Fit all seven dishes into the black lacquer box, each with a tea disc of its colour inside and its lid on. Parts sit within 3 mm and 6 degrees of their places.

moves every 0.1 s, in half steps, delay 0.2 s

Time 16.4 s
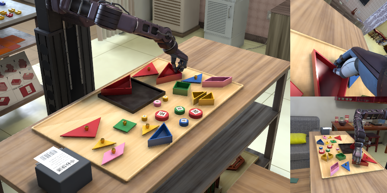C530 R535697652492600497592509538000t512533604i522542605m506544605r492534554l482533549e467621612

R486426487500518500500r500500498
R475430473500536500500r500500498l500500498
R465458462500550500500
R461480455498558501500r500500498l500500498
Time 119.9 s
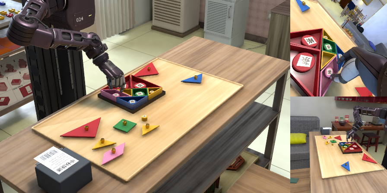C530 R472688596500600500587500450021t512516605i513563606m505536562r491533555l482533550e398618573

R578498403498508501500
R581498400500508500500
R577504406499508498500
R568510418499508498500e562504511
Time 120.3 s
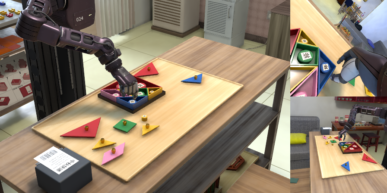C530 R486687578499600500584501446021t512516605i513563606m505537562r491533555l482533550e406614574

R546526445
R524534472
R507528492
hold
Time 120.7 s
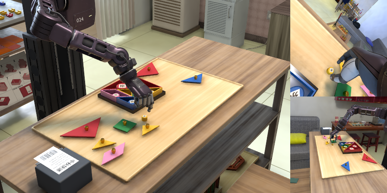C530 R498691564500600501582501443021t512516605i513563606m505537562r491533555l482533550e418615576

hold
hold
hold
hold
hold
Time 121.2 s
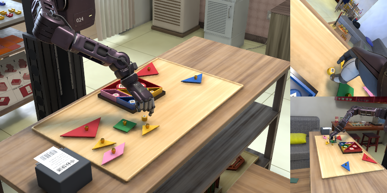C530 R499693563500600500582500443021t512516605i513563606m505537562r491533555l482533550e419618576

hold
R499510503t500505500i500494500
R497522504
R499524503t500505500i500494500
R499518503t500505500i500494500
R499510503t500504500i500494500
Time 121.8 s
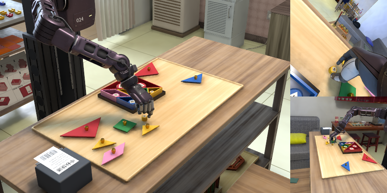C530 R498696563500600500582500443015t513520605i513558606m505537562r491533555l482533550e420619576

R499504503t500504500i500494500
Rt500502499i500496499
Rt501506498i501493498m500500498r500501499l500500499
Rm500500497r500500498l501500498
